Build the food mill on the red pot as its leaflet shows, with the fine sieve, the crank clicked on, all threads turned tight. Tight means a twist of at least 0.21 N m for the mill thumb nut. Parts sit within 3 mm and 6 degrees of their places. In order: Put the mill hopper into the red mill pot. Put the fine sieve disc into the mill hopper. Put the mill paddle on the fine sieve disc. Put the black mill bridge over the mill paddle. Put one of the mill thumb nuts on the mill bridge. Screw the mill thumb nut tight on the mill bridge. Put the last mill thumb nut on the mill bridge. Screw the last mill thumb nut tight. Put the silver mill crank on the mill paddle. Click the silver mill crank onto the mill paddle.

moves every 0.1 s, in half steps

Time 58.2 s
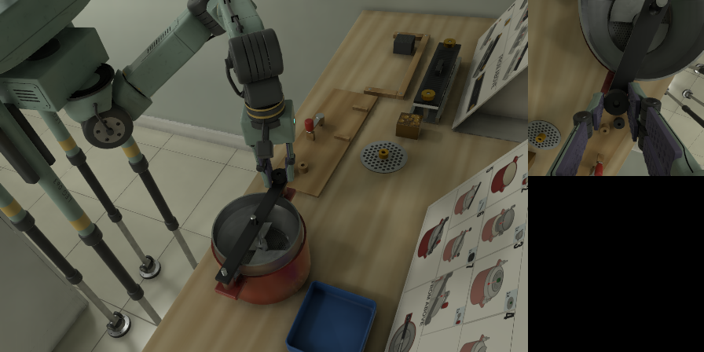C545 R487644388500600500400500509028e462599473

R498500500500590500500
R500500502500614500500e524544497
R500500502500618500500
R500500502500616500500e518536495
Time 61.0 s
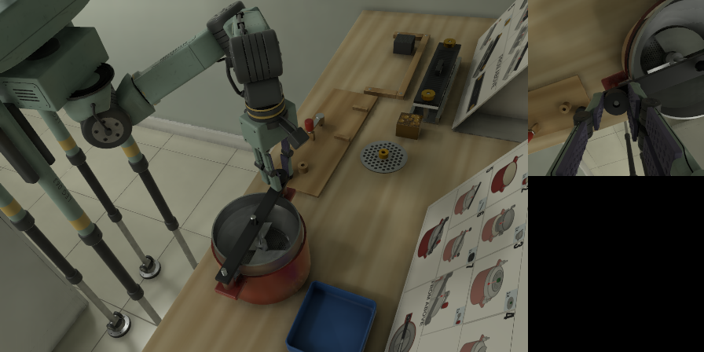C545 R488644388500600500418500442028e468612471

R498500500500516500500
R500500500500456500500e492480504
R500500500500412500500
R500498500500388500500e482460507
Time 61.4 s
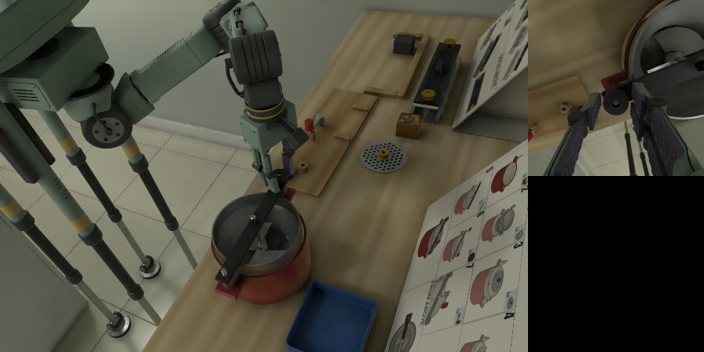C545 R487644388500600500431500428037e467609472

R500500500500384502500e478458507
R502500500500384500500
R500500500500384500500e492488504
R500498500500386500500
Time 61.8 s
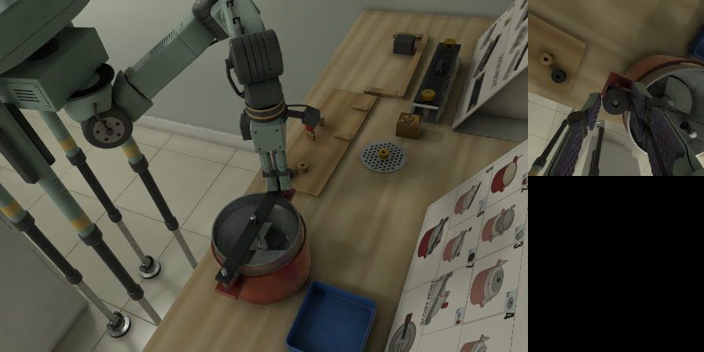C545 R487644388500600500506500400037e463602473

R500500500500386500500e502504502
R500500500500386500500
R498500500500388500500e502504500
R500500500500386500500
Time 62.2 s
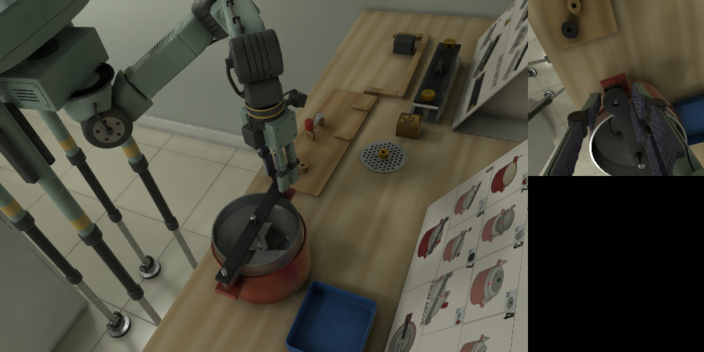C545 R487644388500600500576500434037e463602473

R500500500500384500500e502504500
R500500500500384500500e504508502
R500500500500388500500e504506500
R500500500500388500500e502502500
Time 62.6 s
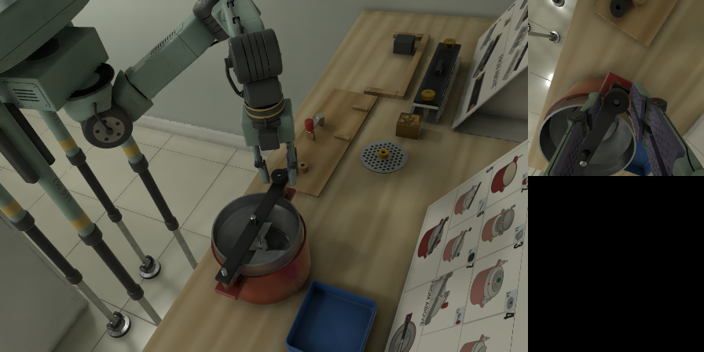C545 R487644388500600500600500509037e464602473

R500500500500384500500e498498500
R500500500500384500500e500502500
R502500500500386502500
R500500500500388500500e500500500
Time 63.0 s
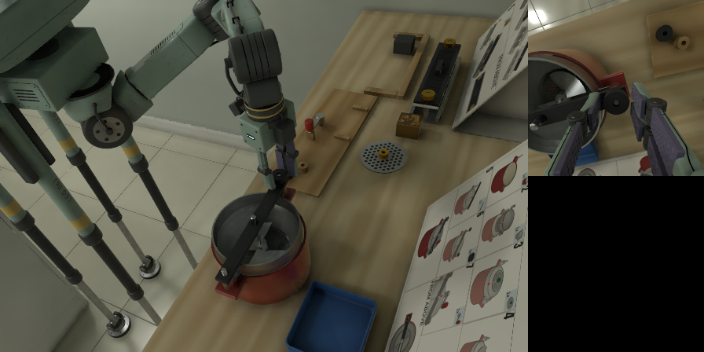C545 R487644388500600500562500579037e463602473

R500500500500386500500e500500500
R500500500500384500500e506512498
R502500500500384500500
R500500500500384500500e502504500
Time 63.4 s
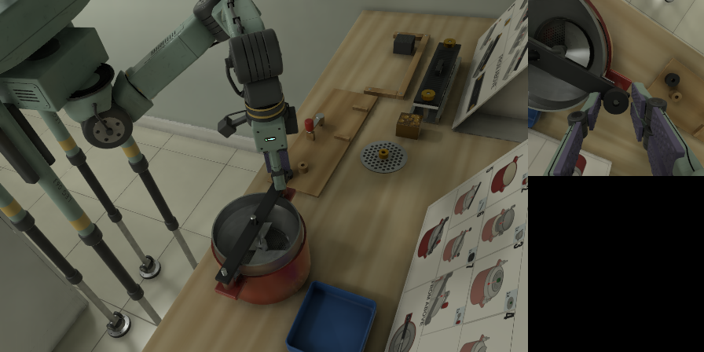C545 R487644388500600500485500599037e464602473

R500500500500386500500
R500500500500384500500e504506500
R500500500500386500500
R498500500500386500500
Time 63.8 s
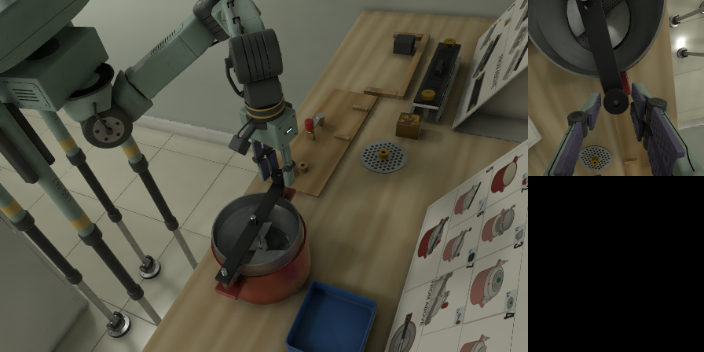C545 R487644388500600500419500559037e464602473

R500500500500390500482
R500498500500424500500
R502500500500466500500e500500502
hold
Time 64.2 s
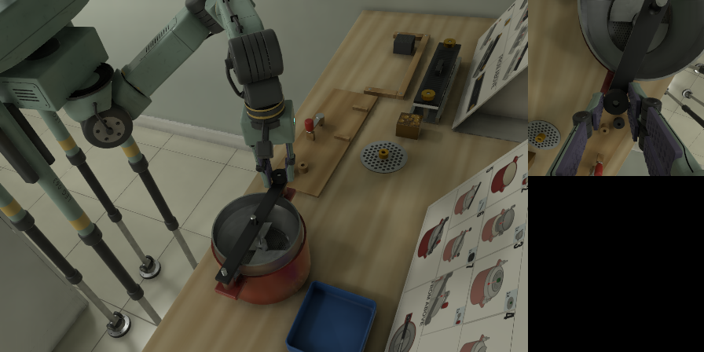C545 R487644388500600500400500508029e461598473

hold
hold
R500500500500546500500
R500500500500592500500
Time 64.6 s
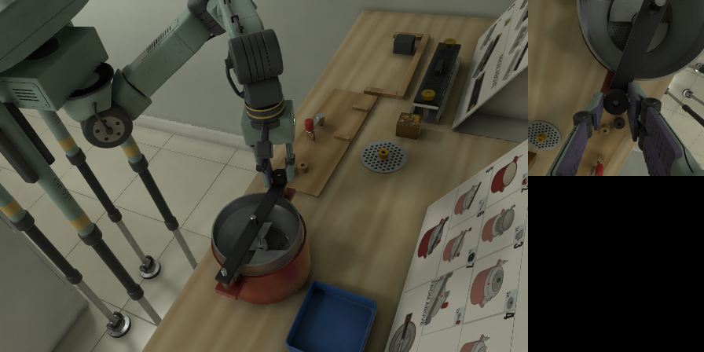C545 R487644388500600500402500518028e462600473

R500500500500612500500e522542497
R500500500500614500500
R500500500500614500500e518538495
R500500500500616500500
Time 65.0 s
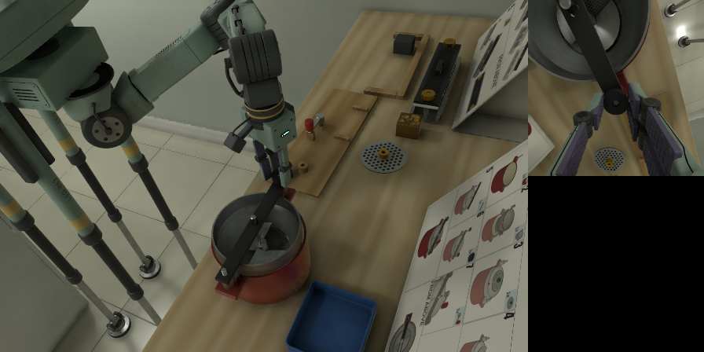C545 R487644388500600500444500583028e467608472

R500500500500618500500e504512498
R500500500500614500500e500502500
R500500500500614500500e498498502
R500500500500616500500e502504500
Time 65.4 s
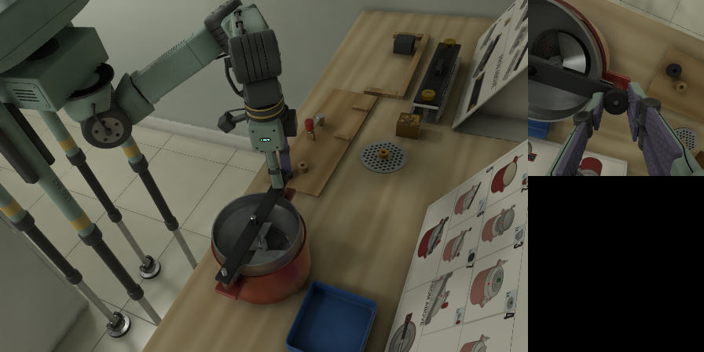C545 R487644388500600500523500597028e468611472

R500500500500618500500e498496502
R500500500500614500500e500498500
R500500500500616500500e502504498
R500500500500618500500e500500500
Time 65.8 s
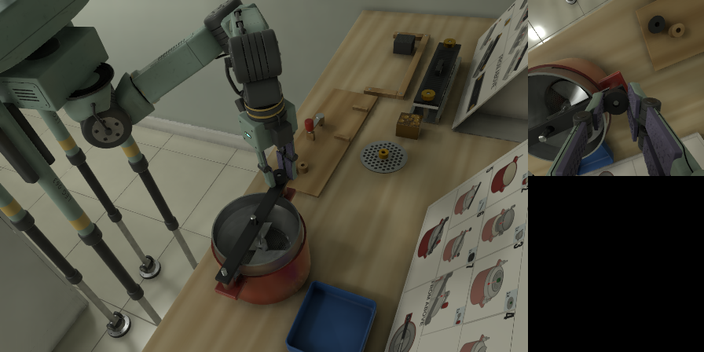C545 R487644388500600500587500550028e468611472

R500500498500616500500e502506498
R500500498500616500500e498496500
R500500498500616500500e502502498
R500500498500618500500e496490502
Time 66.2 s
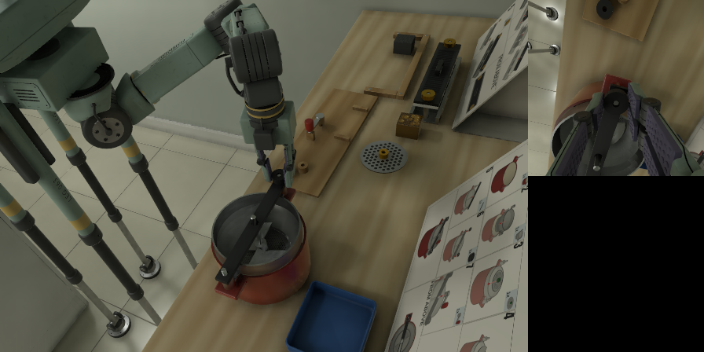C545 R487644388500600500596500470028e468611472

R500500498500616500500e500500500
R500500498500616500500e500500500
R500500498500618500500e502504498
R498500498500616500500e498496500
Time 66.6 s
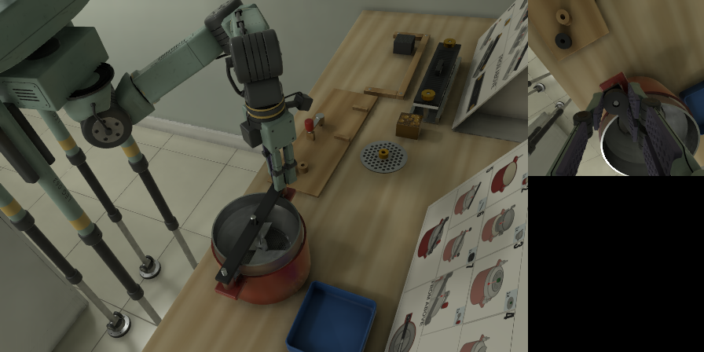C545 R487644388500600500545500410028e468611472

R498500500500618500500e500500500
R498500500500616500500e502504498
R498500500500614500500e500498500
R498500500500616500500e502506498
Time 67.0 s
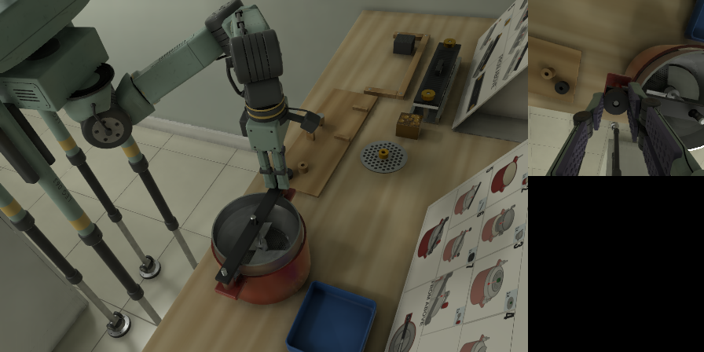C545 R487644388500600500465500406028e468611471

R498500500500618500500e506512496
R498500500500608500510e502504498
R498500500500568500509
R500500500500516500500e496490502
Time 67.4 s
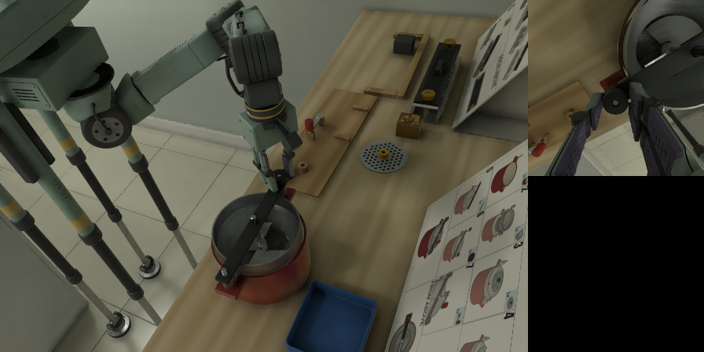C545 R487644388500600500413500450035e468612471

R502500500500456500500
R502500500500412500500e486468505
R498500500500392500500e482462507
R498500500500388500500e478458507
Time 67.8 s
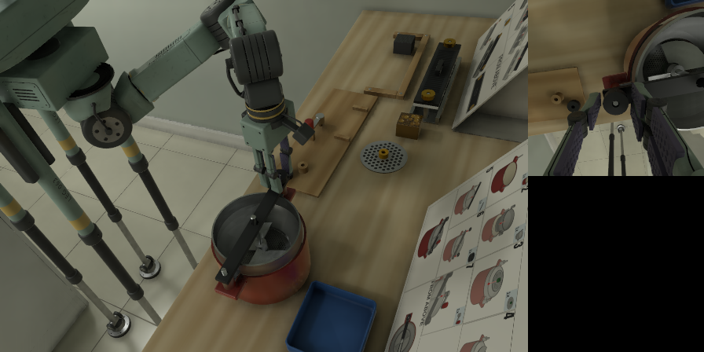C545 R487644388500600500446500416037e466607472

R500500500500388500500
R502498502500386500500e494488502
R500498500500388500500
R500500500500386500500e502504500
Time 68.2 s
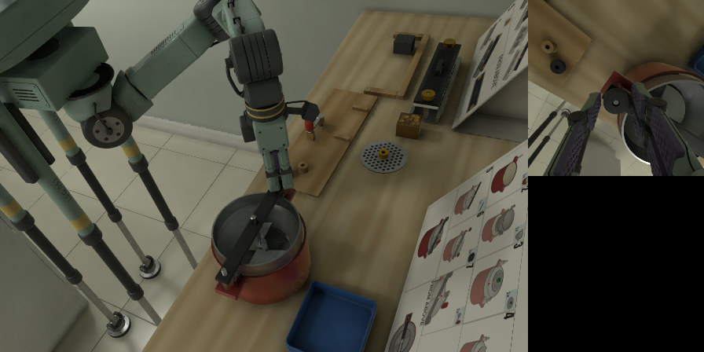C545 R487644388500600500522500402037e464602473

R500502500500386500500
R500500500500386500500e502506500
R500500500500388500500
R500500498500390500500e504506498
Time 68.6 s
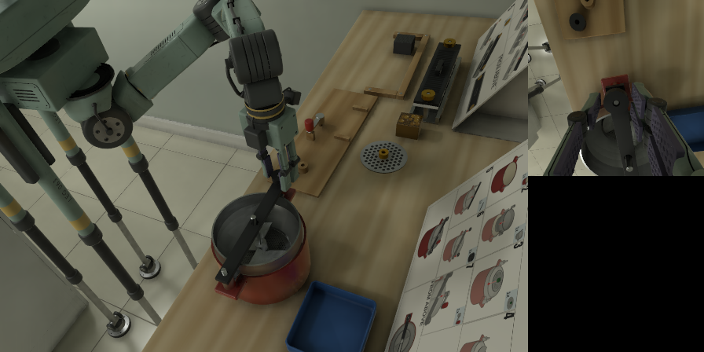C545 R487644388500600500585500448037e463602473

R500500500500388500500
R500500500500388500500e502504500
R500500502500388500500
R500500500500390500500e502504500
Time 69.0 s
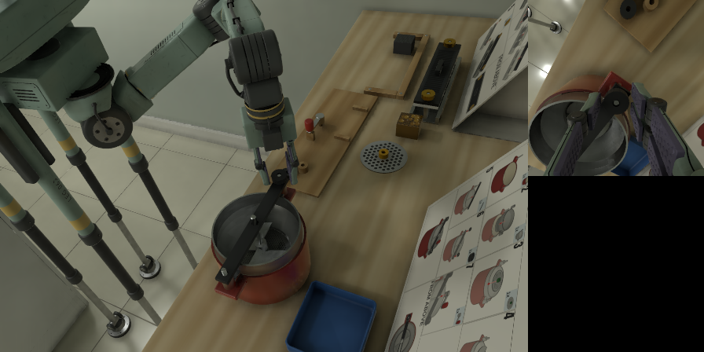C545 R487644388500600500597500524037e463602473

R500500500500386500500e500500500
R500500498500388500500e504506500
R500500500500388500500
R500500500500388500500e502504500
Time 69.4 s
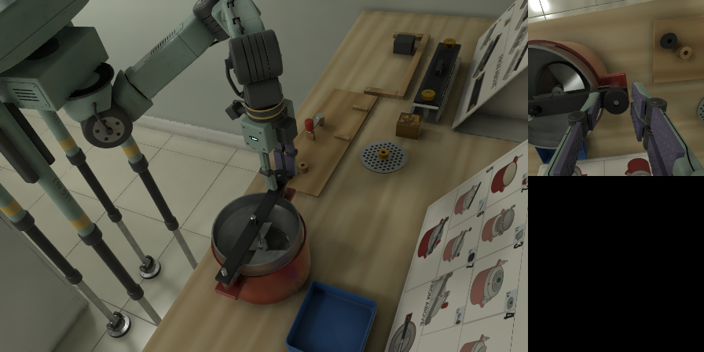C545 R487644388500600500550500587037e463602473

R500500500500390500500
R500500500498388500500e502506500
R500498500500388500500e500500500
R500500500500386500500e504506500
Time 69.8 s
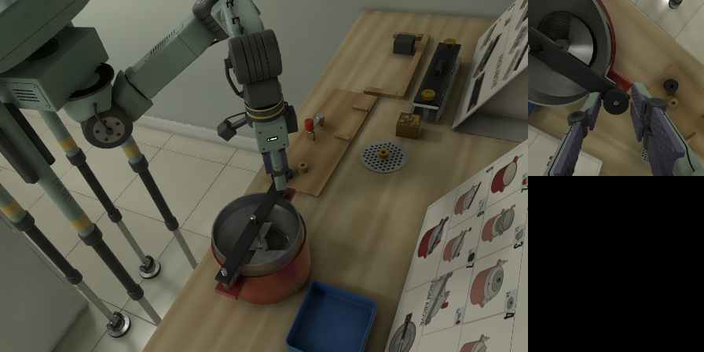C545 R487644388500600500475500597037e463602473

R502500500500386500500e498496500
R500502500500388500500e500502500
R500500500500388500500
R500500500500394500482
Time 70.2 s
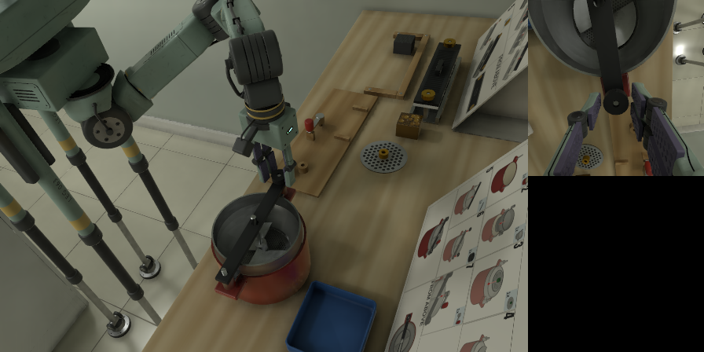C545 R487645388500600500413500550037e463601473

R500498500500428500500
R498500500500466500500
R500500500
hold
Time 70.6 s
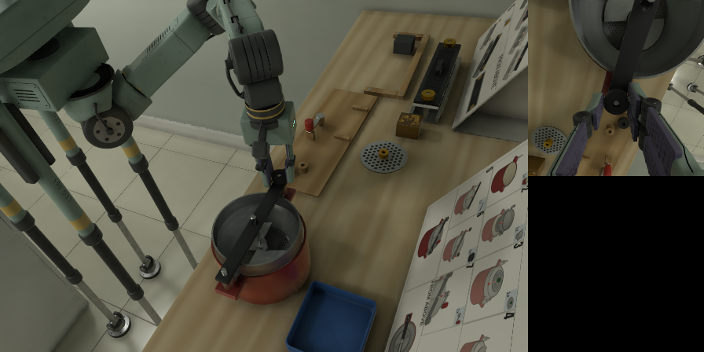C545 R487644388500600500402500518029e461598473

hold
R500500500500546500500
R500500500500592500500e518534501
R500500500500616500500
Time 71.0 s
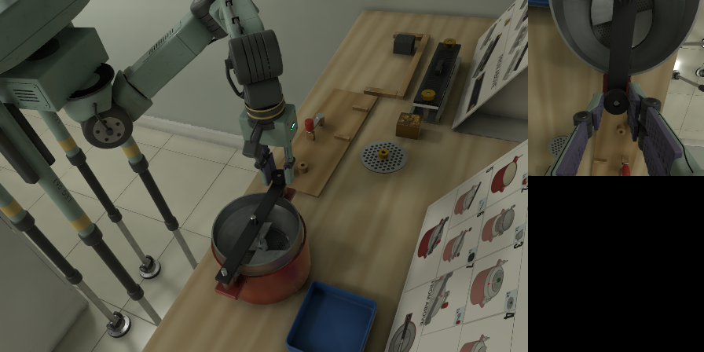C545 R487644388500600500411500546028e463602473

R500500500500618500500e520538497
R500500502500614500500
R500500502500618500500
R500500500500616500500e510522496
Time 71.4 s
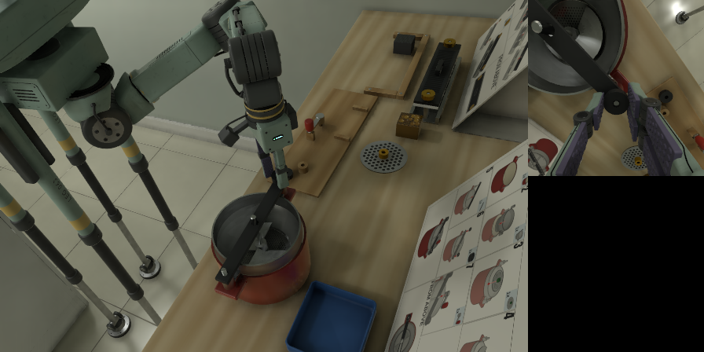C545 R487644388501600500473500596028e467610472

R500500500500620500500e502504498
R500500500500616500500e502504498
R502500500500616500500e500500500
R502500500500616500500e500498500
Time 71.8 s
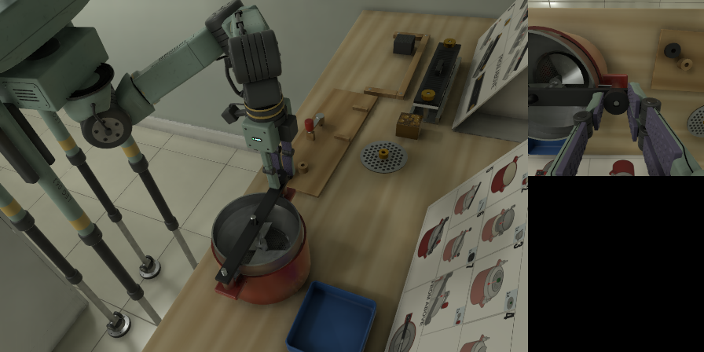C545 R487644388500600500554500584028e468611472

R502500500500616500500e496492502
R502500500500616500500e502506498
R500500500500616500500e498496500
R500500498500616500500e502502498
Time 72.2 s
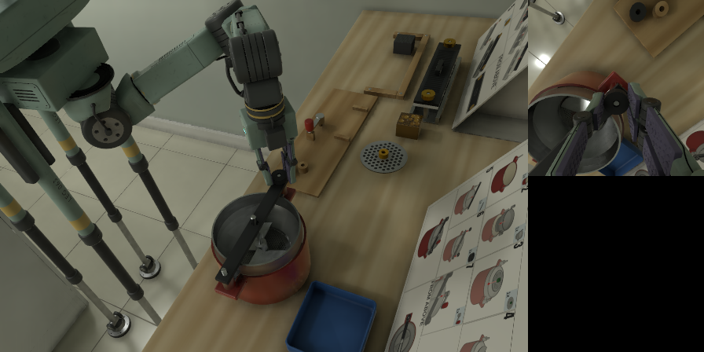C545 R487644388500600500598500518028e468611472

R500500498500618500500e498492500
R500500498500616500500e502504498
R500500498500616500500e500500498
R500500498500620500500e500502498
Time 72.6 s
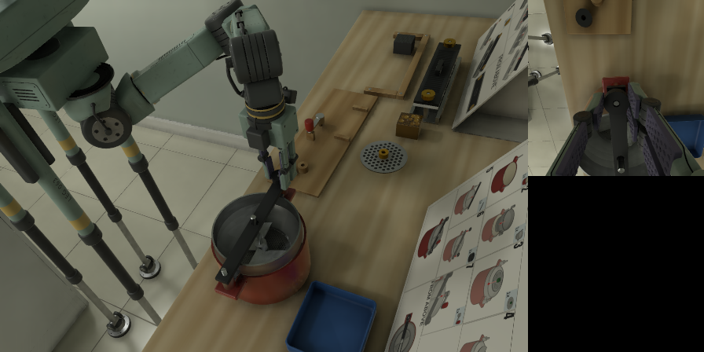C545 R487644388500600500581500441028e468611472

R500500498500618500500e496492504
R500500498500616500500e500498500
R498500498500618500500e504508498
R498500498500620500500e500502500
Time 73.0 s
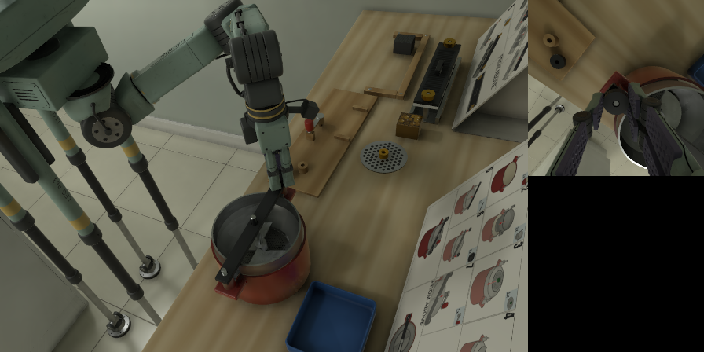C545 R487644388500600500511500401029e468611471

R500500500500614500500e502506500
R498500500500590500500
R500500498500558500500e500500500
R498500498500528502500
